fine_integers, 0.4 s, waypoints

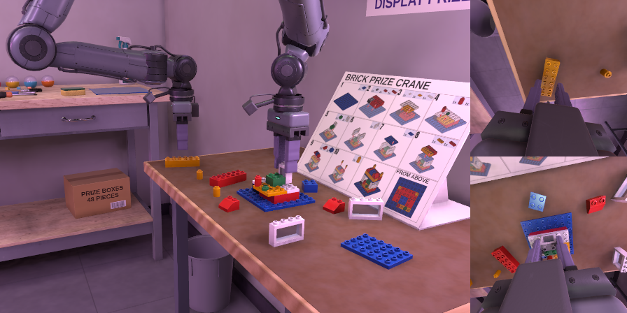R 428 19 75, 0 0 -100, 28 -96 0, 31. L 218 311 62, 0 0 -100, -3 -100 0, 30. Base. Camera 148 -866 332, 18 95 -25, 98 -18 1
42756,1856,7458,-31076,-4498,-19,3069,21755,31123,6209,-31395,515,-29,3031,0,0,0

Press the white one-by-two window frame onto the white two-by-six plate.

42675,1947,6461,-31082,-4495,-66,2236,21753,31148,6223,-31393,515,-29,3031,1,5,1
